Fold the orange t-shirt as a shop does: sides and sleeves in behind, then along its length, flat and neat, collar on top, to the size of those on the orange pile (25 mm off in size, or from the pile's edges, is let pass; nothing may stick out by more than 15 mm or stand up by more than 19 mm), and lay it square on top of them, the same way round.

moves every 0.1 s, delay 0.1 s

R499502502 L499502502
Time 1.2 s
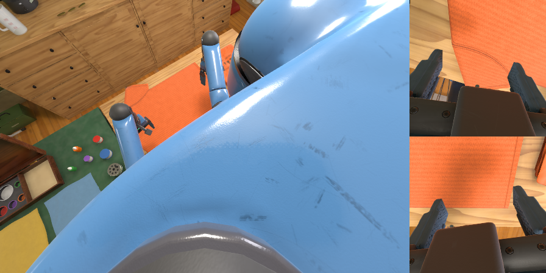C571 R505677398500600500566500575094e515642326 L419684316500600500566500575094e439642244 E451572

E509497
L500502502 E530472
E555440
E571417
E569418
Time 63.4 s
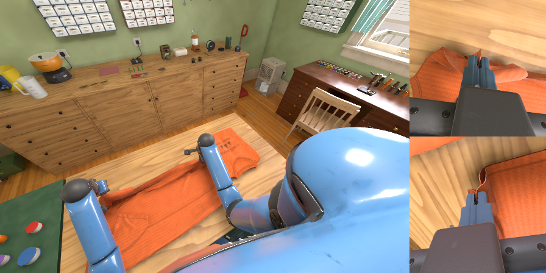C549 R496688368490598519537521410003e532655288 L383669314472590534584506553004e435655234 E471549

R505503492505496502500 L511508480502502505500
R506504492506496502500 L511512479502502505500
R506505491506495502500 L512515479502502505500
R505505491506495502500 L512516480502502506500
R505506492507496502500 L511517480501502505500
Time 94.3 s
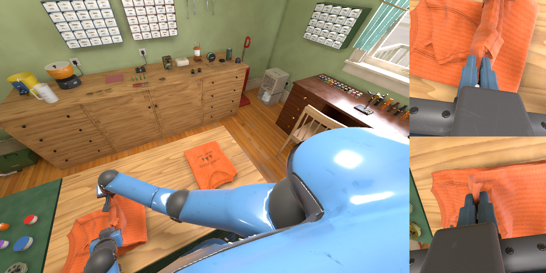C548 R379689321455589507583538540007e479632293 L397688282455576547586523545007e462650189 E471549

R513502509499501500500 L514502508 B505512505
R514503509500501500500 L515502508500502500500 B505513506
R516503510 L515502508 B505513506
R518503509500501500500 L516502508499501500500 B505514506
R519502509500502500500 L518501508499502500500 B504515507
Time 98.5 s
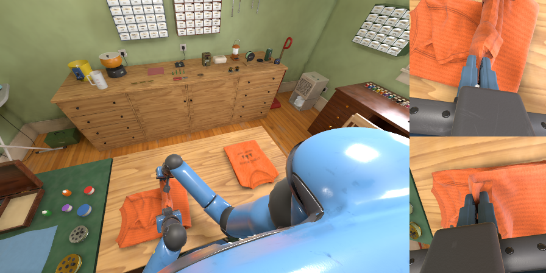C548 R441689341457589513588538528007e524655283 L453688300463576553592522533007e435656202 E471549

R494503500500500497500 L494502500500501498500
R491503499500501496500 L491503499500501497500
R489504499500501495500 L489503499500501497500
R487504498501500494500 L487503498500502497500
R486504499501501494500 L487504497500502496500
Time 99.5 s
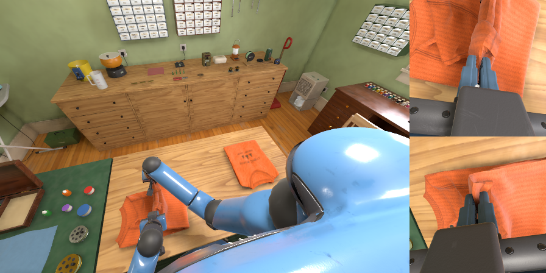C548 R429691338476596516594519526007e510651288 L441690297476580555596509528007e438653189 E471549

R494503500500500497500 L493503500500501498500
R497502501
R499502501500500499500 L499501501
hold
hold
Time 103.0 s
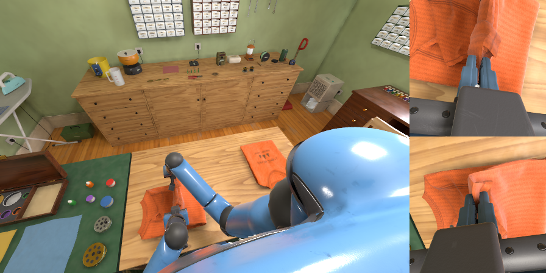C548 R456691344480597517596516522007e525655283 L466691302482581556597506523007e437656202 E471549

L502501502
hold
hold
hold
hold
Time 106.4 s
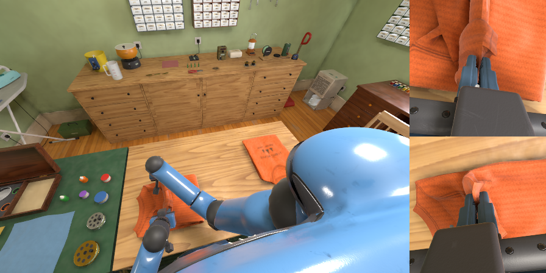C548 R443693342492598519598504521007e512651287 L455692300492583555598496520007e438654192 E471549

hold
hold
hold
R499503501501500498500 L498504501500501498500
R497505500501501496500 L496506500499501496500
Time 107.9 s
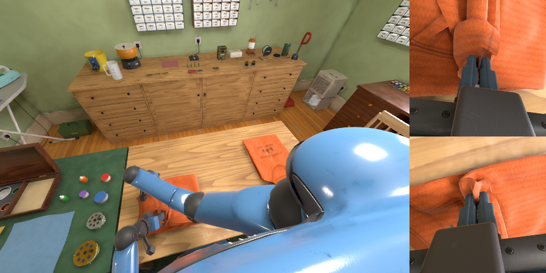C548 R437702340527593525593468516007e493641291 L446702298526583549593465511007e451654193 E471549

R494510500501501490500 L493510500499503490500
R495509500501501491500 L494508500499503491500
R495507501500501493500 L496508499499502493500
R497506501500501495500 L497507500499501495500
R498505501 L498505500499501497500
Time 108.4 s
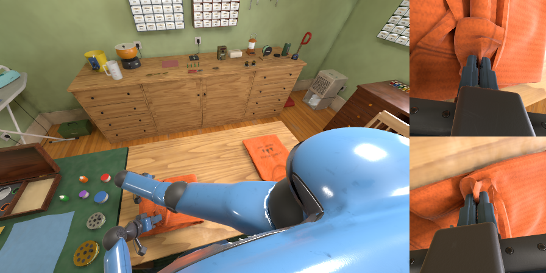C548 R434706339543587526587453513006e478627295 L443707297542578546586450507007e454656200 E471549

L500502501
hold
hold
hold
hold
R499503502500500500506 L501501502499500501505
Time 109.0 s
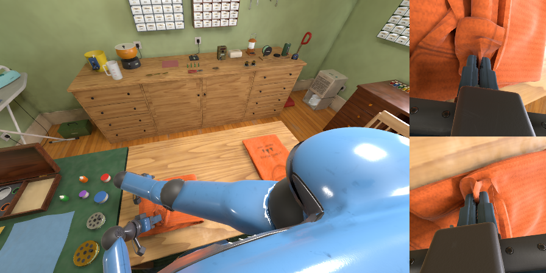C548 R434706339543586526587452513006e475624296 L442707297543578546585449507007e453656201 E471549

R500502503499500501516 L502501502499500502516
R501501503499500502500 L503499502
R501500502500500502521 L502498501500499501521
R500499501500500502500 L501498501499499502500
R499498502499499502500 L501498501499500502500
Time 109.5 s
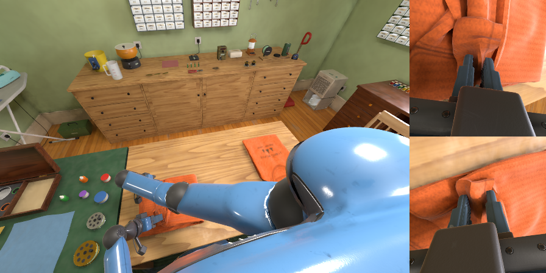C548 R435705339541587526588454513027e479629295 L443706297541579545587451508022e453656200 E471549

R499497502499499502500 L500496502499500502500
R499497501500500502500 L499495501499500502500
R497494501500500502500 L499493501499500502500
R497491501500500502500 L499491501498500503497
R497490501500500503500 L498489502498499503509
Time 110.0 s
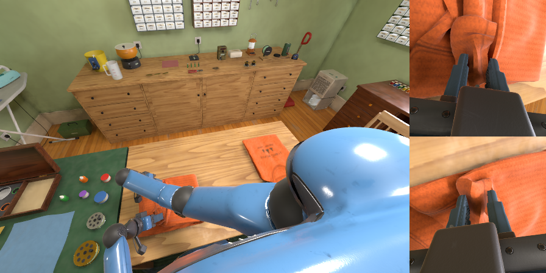C548 R434702339537589526590458514027e483633293 L443703297538582544589454509028e453656200 E471549

R497490500500499503500 L498489502498500502500
R498491500499499502500 L497490502498500502500
R498493500499500502497 L498492502498500502500
R499497500500500503500 L499497503498500502500
R501500501500500503493 L501500503498500502494
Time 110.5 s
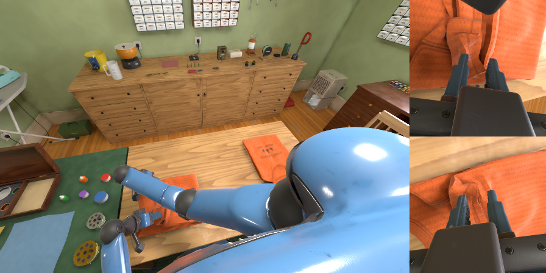C548 R433696338533591525592463515027e486636292 L442696297533585541591459511027e451656201 E471549

R506502502500500502500 L506501504498500502500
R511503502500500502493 L511502505498500502487
R516504503 L516503506498500501500
R519504504500500502495 L519504506498500501490
R521505504500499502500 L520504507498500501500
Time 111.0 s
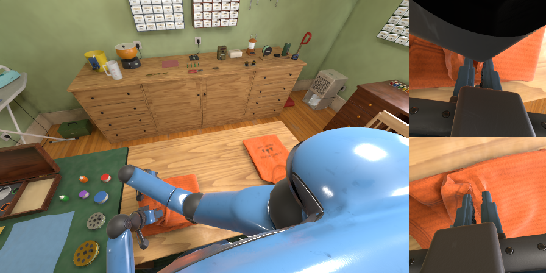C548 R438696338529592526593467515013e493641291 L446696299530587538592463512014e449656202 E471549

R521505504500499502493 L520504507498500501493
R519505504500500502500 L519505506498500501500
R516506504500500502500 L517505506498500501500
R511506503500500502500 L512506505498500501500
R507507503 L507507503
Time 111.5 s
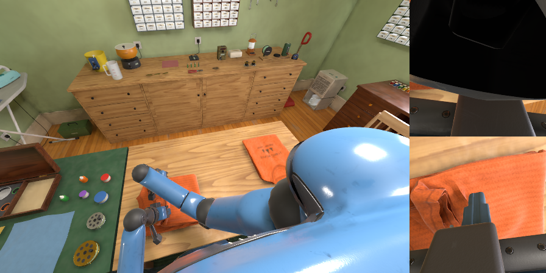C548 R448697340524593526594471516000e504648288 L456698302528589535593465514000e446657204 E471549

R503511502 L503510502
R501516501 L500514501
R500519501 L500518501
R500521501 L500521501499500501500
R500520501 L500519501
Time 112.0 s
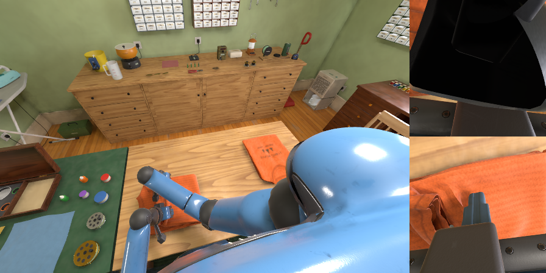C548 R450704340523594526595472516000e506649287 L458704302528590534593466514000e446657204 E471549

R499516502 L500515501500500500500
R498510502500500501500 L499509501
R498505501500500502500 L498504501
R496503500 L496502500
R493502499500499501500 L493502499
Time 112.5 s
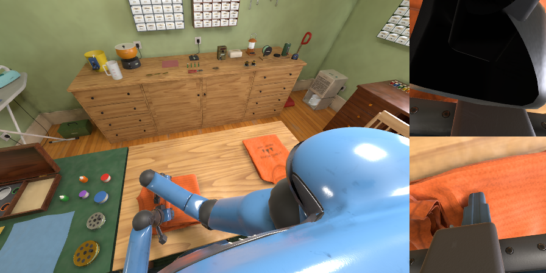C548 R450710340522594526595473516000e506649287 L458710302527590533593466514000e446657204 E471549

R489502499500499501500 L490502499
R487502499501500501500 L488502499
R485501499501500502500 L486502498
R484502498 L484502498
R483502497500500501500 L483502497
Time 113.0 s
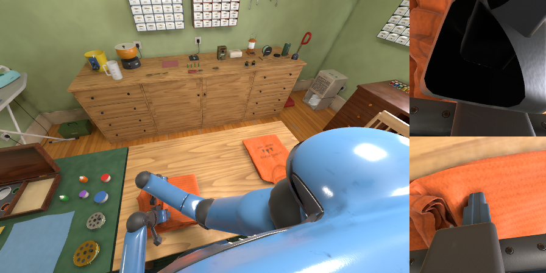C548 R444710339520594528595475516000e502647287 L452710301528590534593466514000e447657204 E471549

R482502497500500501500 L482502497
R481502497501499502500 L481502498
R480502498 L481502498
R480502498500500501500 L481502497
R480502497500500502500 L481502497
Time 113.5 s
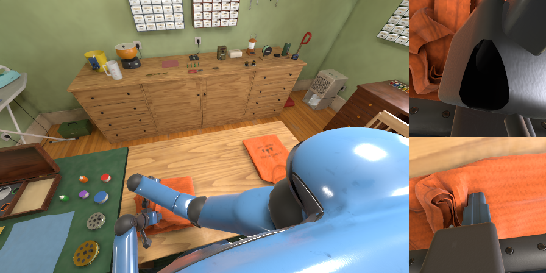C548 R434710337518594529596477517000e495643289 L441710299528590533593466514000e449657205 E471549

R481502497 L481502497
R482502498 L482502497
R482502498501500502500 L483501498
R483502498 L484501499
R485502498 L486502499
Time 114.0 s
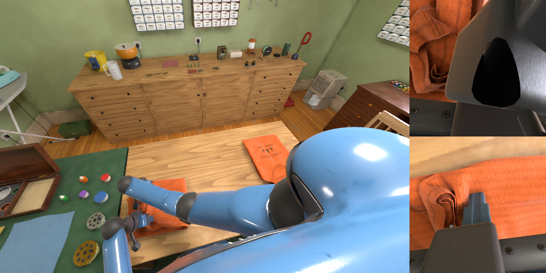C548 R424710334516594530596479517000e486637290 L431711297528590533593466514000e450657207 E471549

R487502498500499501500 L488502499
R489502499500499502500 L491502499
R492501500 L492501500
R493498500501499501500 L494498500
R493495500 L495494500
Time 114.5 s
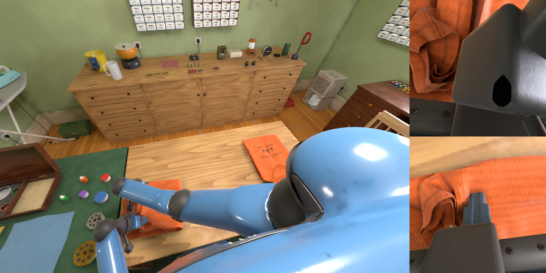C548 R418710333514594530597481517000e481632290 L425711295527590534593466514000e450657209 E471549

R494492500 L495490501
R495489501 L496488501
R496488501 L497486501
R497488501 L498487501
R499493502 L499492502
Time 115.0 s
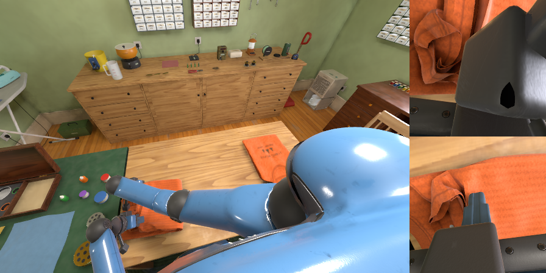C548 R415704333513594530597481517000e480632290 L423704295527590534593466514000e450657210 E471549

hold
hold
hold
R512501502499500503500 L500500500
R525500502498499506500 L501498499499501500500
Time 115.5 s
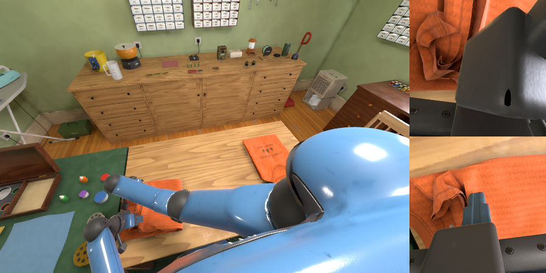C548 R415701333513595530597482517000e480632290 L422702295527590534593466514000e450657210 E471549

R531500501498498508500 L502498499
R530499500497499508500 L502498500499500500500
R528499498497499507500 L502498499498500500500
R526500496497499507500 L501498499
R524501494497499507500 L500499500499500499500
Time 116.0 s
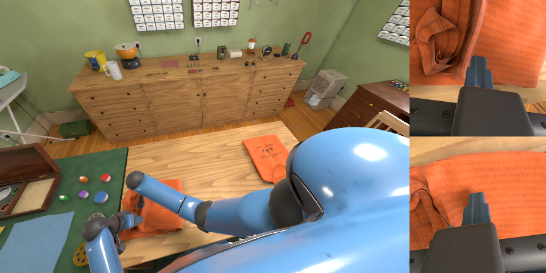C548 R430700331498597525598496520000e501648285 L422700294527591532593467514000e449657210 E471549

R522501493497499506500 L501500500
R520500491496499506500 L502500500499500500500
R518500489496499507500 L503501499
R515501488497500507500 L503501499499500500500
R513502486497500506500 L503501500
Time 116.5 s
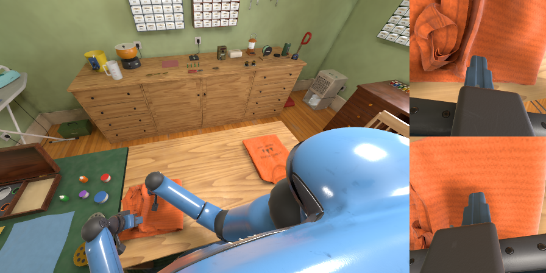C548 R442699326485597519597511521000e519655279 L423699293528591531593466515000e450657210 E471549

R512503482497499505500 L504501501498501500500
R512503476497499504500 L506502501
R513503471497500503500 L509502501498500499500
R513503468497499504500 L510502500498500499500
R513503468497499504500 L511502501498500500500
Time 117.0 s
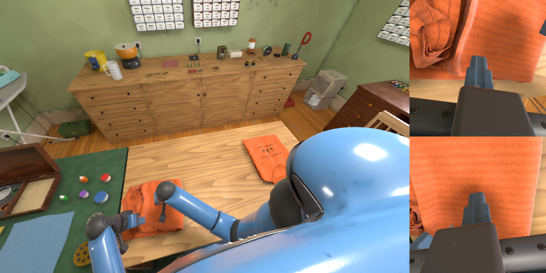C548 R449699312476596514596520521000e532657272 L427699292529592528593466515000e450657209 E471549

R512503470497500504500 L511502501498500500500
R510504473497499504500 L509503501
R507504478497499504500 L507503501498501499500
R504504487497500503500 L505503501
R502506494498500502500 L503504502
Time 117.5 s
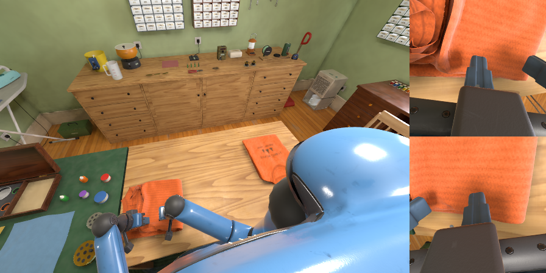C548 R454700297469595509593529521000e545658266 L431700292530592524593466516000e449657208 E471549

R500510499499499502500 L501507502499500500500
R500514501 L500510501
R501517501 L500513501
R501519501 L500515501
R500520502 L500515501
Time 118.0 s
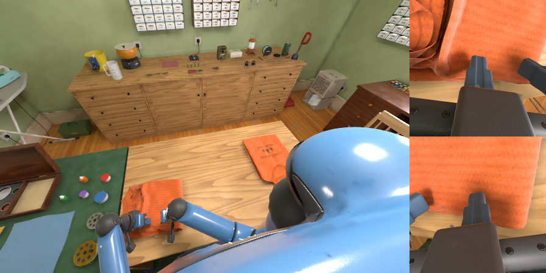C548 R454707295467594508593531522000e548657265 L432704292530593523593466516000e449657208 E471549

R500519502 L500515501
R500515501 L500513501
R500511501 L500509501
L500506501
R500503501 L498504501
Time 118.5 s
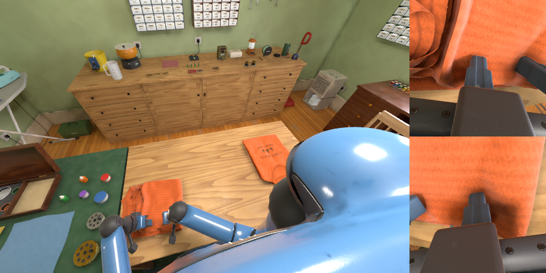C548 R454714295467594508593531522000e548657265 L432710292530592523593466516000e449657208 E471549

L495503501
L492502501
L490502501
L488502500
L486502499
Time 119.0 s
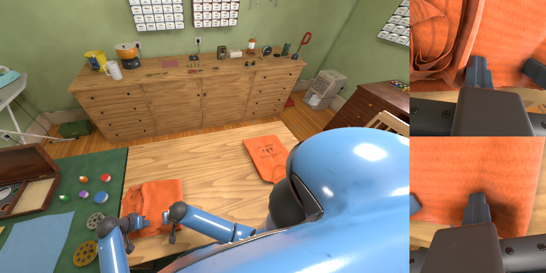C548 R454714295467594508593531522000e548657265 L428711292530592524593466516000e449657209 E471549

L484503499
L483503499
L482502499
L481502499
L480502499
